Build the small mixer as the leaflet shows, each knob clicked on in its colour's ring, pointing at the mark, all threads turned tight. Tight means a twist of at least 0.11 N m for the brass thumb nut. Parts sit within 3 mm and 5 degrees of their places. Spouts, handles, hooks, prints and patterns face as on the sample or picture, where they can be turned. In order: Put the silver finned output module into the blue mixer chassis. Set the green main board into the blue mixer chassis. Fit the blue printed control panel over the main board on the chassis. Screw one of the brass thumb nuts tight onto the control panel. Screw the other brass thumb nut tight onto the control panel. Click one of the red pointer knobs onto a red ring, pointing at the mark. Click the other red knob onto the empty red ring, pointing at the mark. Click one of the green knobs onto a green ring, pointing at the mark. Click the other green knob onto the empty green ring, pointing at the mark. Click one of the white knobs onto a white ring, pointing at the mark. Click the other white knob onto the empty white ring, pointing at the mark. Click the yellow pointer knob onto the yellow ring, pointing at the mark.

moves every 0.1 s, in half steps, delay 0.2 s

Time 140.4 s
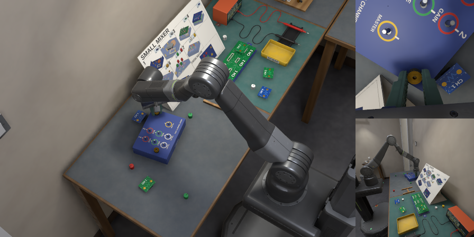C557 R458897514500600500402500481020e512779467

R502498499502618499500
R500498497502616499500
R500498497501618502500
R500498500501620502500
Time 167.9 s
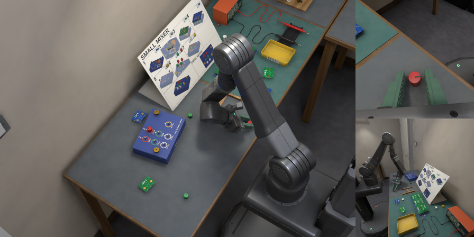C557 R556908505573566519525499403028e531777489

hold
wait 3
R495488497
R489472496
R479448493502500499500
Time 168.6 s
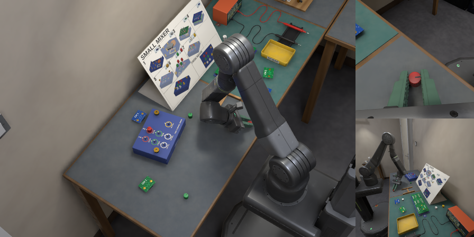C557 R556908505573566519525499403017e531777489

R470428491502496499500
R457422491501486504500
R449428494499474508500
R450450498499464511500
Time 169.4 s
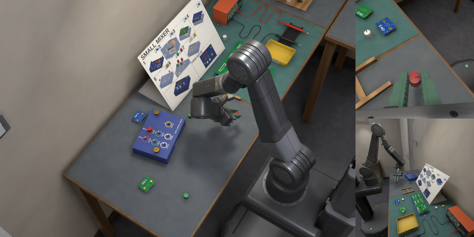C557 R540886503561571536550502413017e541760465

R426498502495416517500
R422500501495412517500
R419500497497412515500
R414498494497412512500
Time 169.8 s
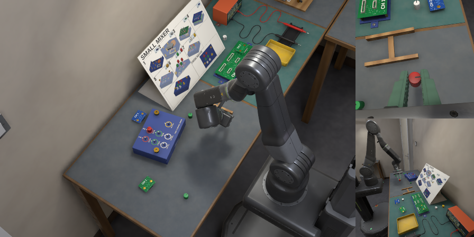C557 R526886504525577559587509452017e546754455

R413498492499412511500
R413498490499412511500
R419498487499416508500
R441498490501436507500e503506526
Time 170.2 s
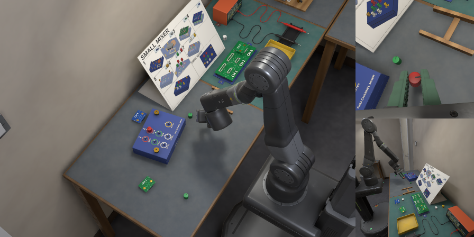C557 R508886503477578558597517516017e551752452

R462496497502460506500e503506523
R472494499502472506500
R475498497501474504500
R476500496500472503500
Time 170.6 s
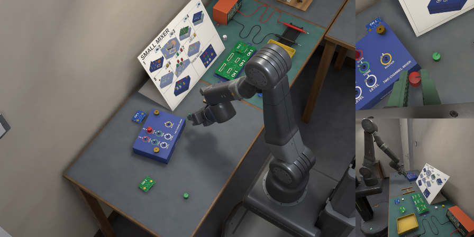C557 R494885501449576540578521559017e552753456

R476498496500472503500
R461496492504458505500
R440496486506434511500
R428496483507416512500
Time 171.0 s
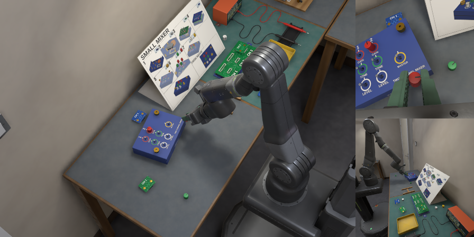C557 R488885500440575528563523575017e550754458

R431496483507412512500
R434496481508412514500
R440496481510412515500
R442496482511414514500
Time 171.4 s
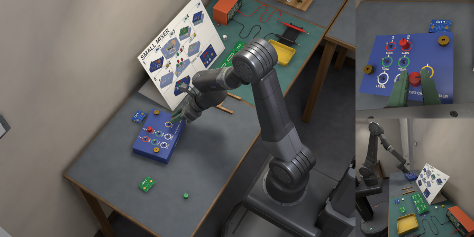C557 R474884497428569492510521597017e543760468

R445496482511414514500
R452496484510418513500
R459498487509426511500
R469498489507440509500
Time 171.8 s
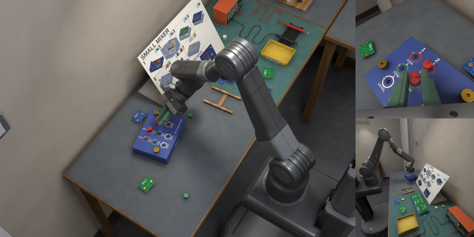C557 R460884494440565452445511583017e530770477

R475500491506454508500
R483502495507466505500
R489508496504476502500
R493506498501486502500
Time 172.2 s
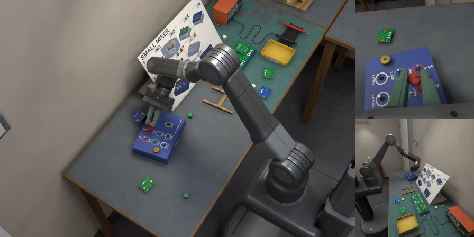C557 R453884492463565433413501549017e519780480

hold
hold
R500500497
R496504488
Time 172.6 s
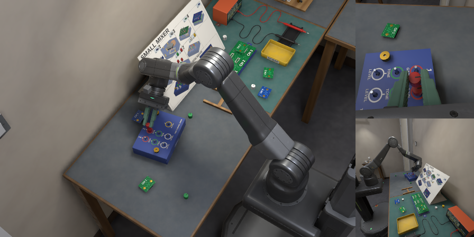C557 R451885491471566430407500538017e516784481

R493508478
R487512467
R484514464500502500500
R488516471
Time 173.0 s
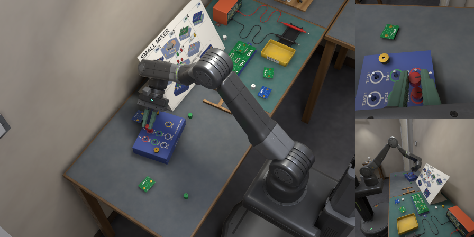C557 R450886489471566430408499538017e515784480

R495514484
R499514493
R500512497
R502506499
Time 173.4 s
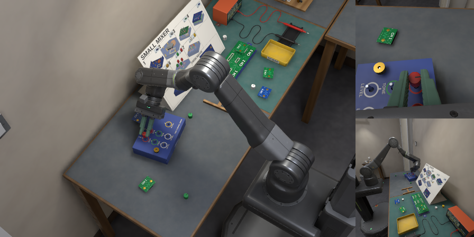C557 R447890483470566431408500539017e512785478

hold
hold
hold
R502506499
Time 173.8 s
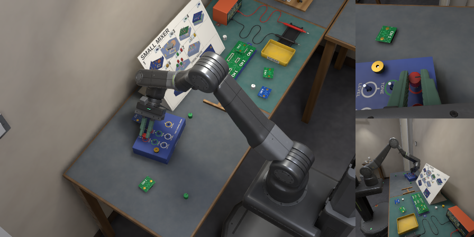C557 R447892483470565430408500539017e512786478

R502514499
R502518499
R502518499
R502516499
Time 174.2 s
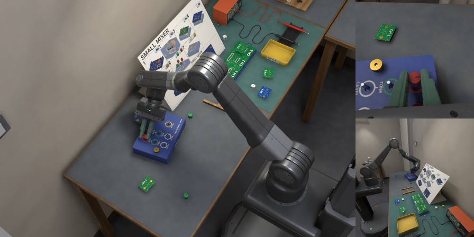C557 R447894483470565430408500539017e511787478

R500518497
R500518497
R500516497
R500508497
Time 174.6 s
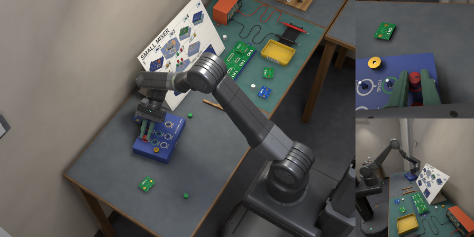C557 R447895483470564430408499539017e510788480

R502500499
hold
R502498499
hold
hold
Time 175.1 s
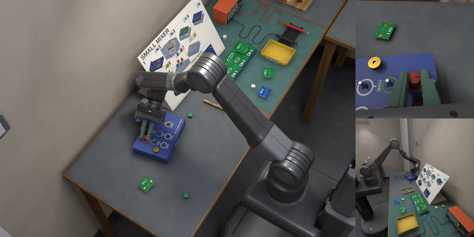C557 R447895483470565430408500539017e510788479

R502498499502500499510
R502498499502500499509
hold
hold
hold
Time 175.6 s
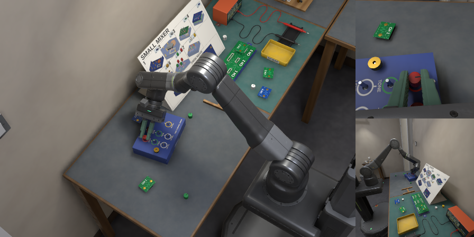C557 R447895483471566431408500539025e510788479

hold
R502492499
R502478499
R506460501498502501510
R511442504497508502500
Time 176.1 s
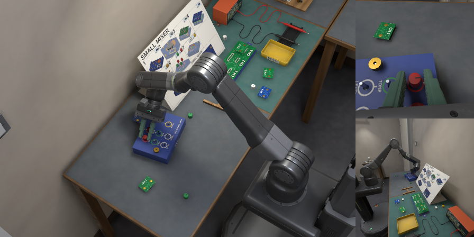C557 R447894483471566431408500539026e510787479

R530444515495522504500
R555464528492542506500
R574484539489558509500
R585496547491568507500
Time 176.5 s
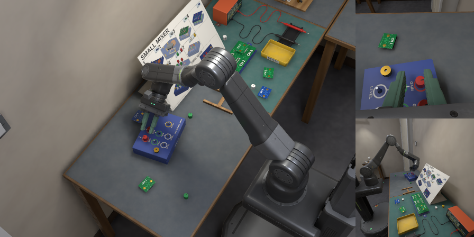C557 R451883485461563433413499550035e517780477

R590502554494572505500
R594502556496574501500
R599504557498576497500
R601506558501574494500
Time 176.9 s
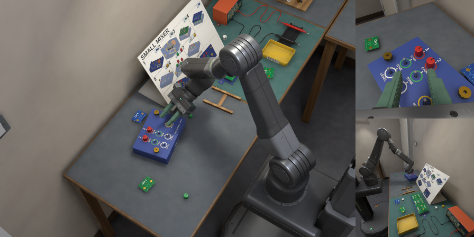C557 R470883497429557459450500587036e536769480

R596516557502570493500
R584530556501566492500
R557548547501552492500
R522564534502534493500
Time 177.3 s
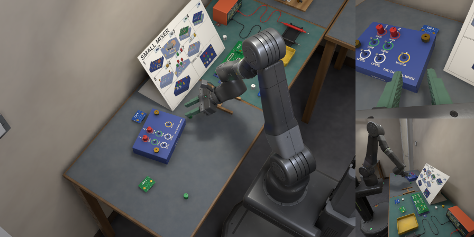C557 R492886510420560502503501600036e552762479

R496564521501518494500
R489546511
R490524503
R496508498
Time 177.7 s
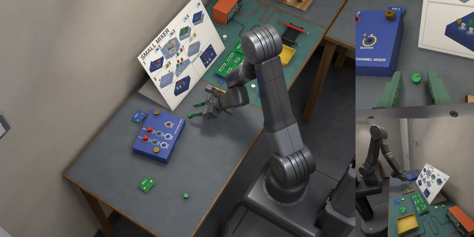C557 R496899517425563520526500597036e552768489

hold
hold
hold
R498506497501500502500
R494516499
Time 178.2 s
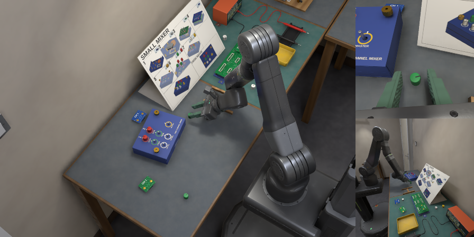C557 R495901517425563520526500597036e550771492

R491522502
R490526500501500502492
R490522500
R493516501500500500500
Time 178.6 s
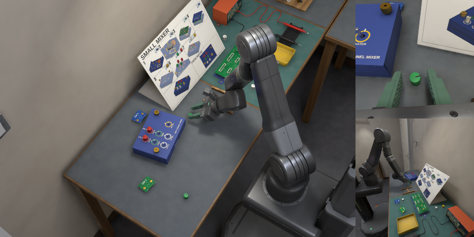C557 R494904517425563520526500597036e548774495

R496508498
hold
hold
R502498499500500500472
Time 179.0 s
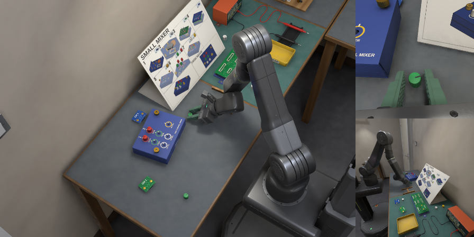C557 R492908517425563520526500597028e546778499

hold
hold
hold
hold
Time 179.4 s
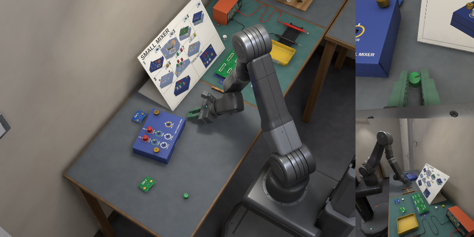C557 R492908517425563520526500597017e546778499

hold
R505488496
R511474494
R521452491498500501500
R530434489498498501500
R526424485501492502500
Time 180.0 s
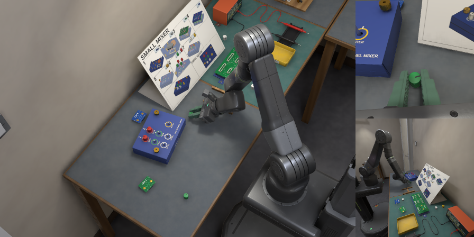C557 R494904517425563520526500597017e548775497

R512426480502484503500
R489442476501472504500
R468462472499462506500
R449480471499450506500
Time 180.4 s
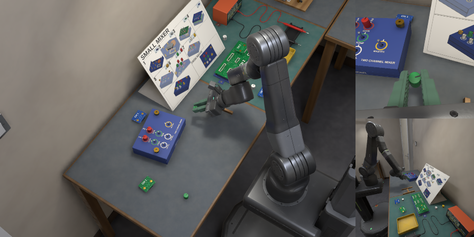C557 R498889513422561514517500599017e555763483

R436488467501440507500
R425494462501430504500
R421496458501422502500
R425498460503424498500
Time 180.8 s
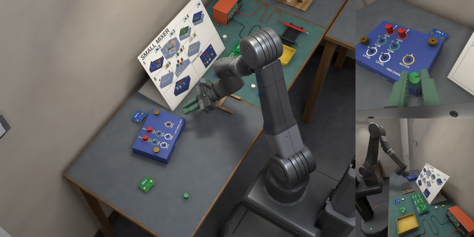C557 R486884507420557481477500597017e551764482

R437498465505432496500
R451498473505446496500
R464500480505462496500
R477504487505476496500
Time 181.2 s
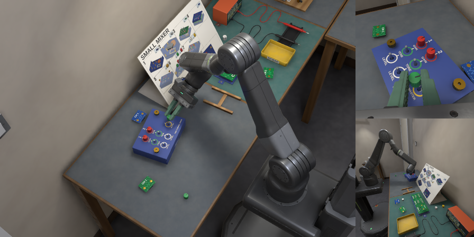C557 R470884499443560444429499571017e535772484

R488508491503484498500
hold
R499500498500498500500
hold
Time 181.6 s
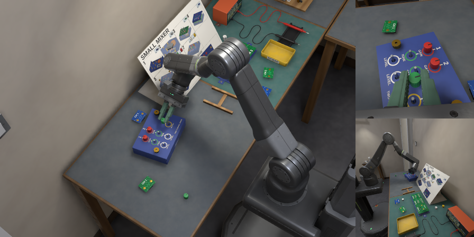C557 R465885497455563436418499557017e527777484

hold
R494504489
R488508479
R481514469
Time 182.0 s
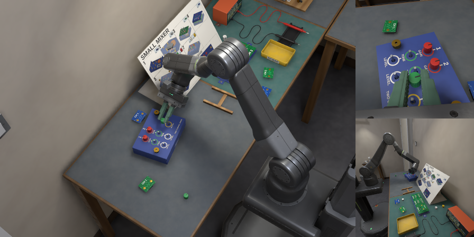C557 R465885497455563436418499557017e527777484

R478516466
R483516472
R490514485
R497512492500502500500
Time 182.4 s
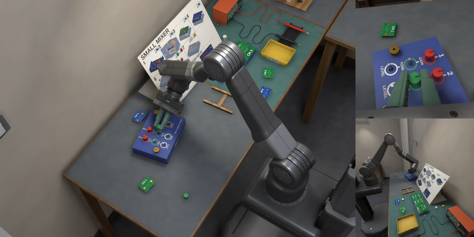C557 R461889490456563436418499557017e524778482

R500512497
R502508499
hold
hold
